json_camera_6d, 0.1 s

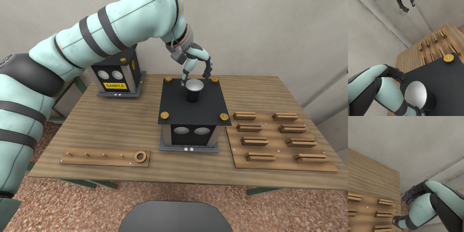R 429 -97 292, 1 60 80, 60 -64 48, 36, tips 12 15 104, 17 64 105, 4 64 105. L 65 -111 381, 0 60 80, -88 38 -28, 69, tips 13 2 104, 18 -80 106, 3 -80 105. Base. Head 2 42. Camera 1300, -1 -60 -80
{"right": {"position": [0.429, -0.097, 0.292], "rotation": [-0.802, -0.474, 0.364, 0.598, -0.643, 0.479], "gripper": 0.036, "thumb": [0.012, 0.015, 0.104], "index": [0.017, 0.064, 0.105], "middle": [0.004, 0.064, 0.105]}, "left": {"position": [0.065, -0.111, 0.381], "rotation": [0.468, 0.705, -0.533, -0.884, 0.376, -0.278], "gripper": 0.069, "thumb": [0.013, 0.002, 0.104], "index": [0.018, -0.080, 0.106], "middle": [0.003, -0.080, 0.105]}, "base": [0.000, 0.000, 0.000], "head": [0.033, 0.730]}

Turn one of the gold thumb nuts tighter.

{"right": {"position": [0.429, -0.097, 0.292], "rotation": [-0.802, -0.474, 0.364, 0.598, -0.643, 0.479], "gripper": 0.036, "thumb": [0.012, 0.015, 0.104], "index": [0.017, 0.064, 0.105], "middle": [0.004, 0.064, 0.105]}, "left": {"position": [0.071, -0.118, 0.360], "rotation": [0.506, 0.687, -0.522, -0.862, 0.408, -0.299], "gripper": 0.069, "thumb": [0.013, 0.001, 0.105], "index": [0.017, -0.079, 0.106], "middle": [0.003, -0.079, 0.105]}, "base": [0.000, 0.000, 0.000], "head": [0.035, 0.729]}
